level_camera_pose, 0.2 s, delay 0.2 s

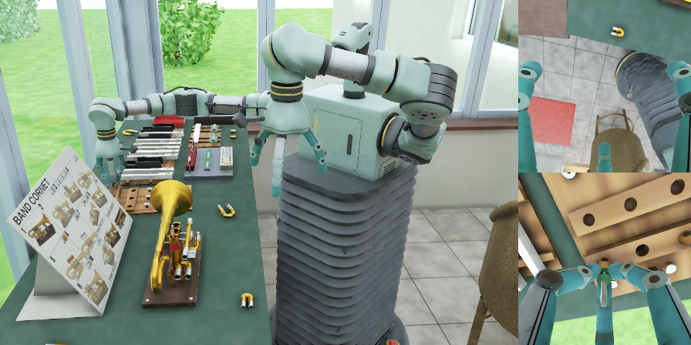R -496 667 1366, 0 100 0, -65 0 -76, 11, tips 0 -14 146, 11 7 146, -12 7 146. L 51 374 800, 0 100 0, -73 0 69, 142, tips 0 82 147, 71 -41 147, -71 -41 147. Base. Camera 735, 0 43 90, 100 0 0
R376667592500600500435500424011t500500500i500500500m500500500 L513593450500600500427500569142t500500500i500500500m500500500 B500500500

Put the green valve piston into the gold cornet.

R387654575501600500438500422000t500516491i480489486m521489486
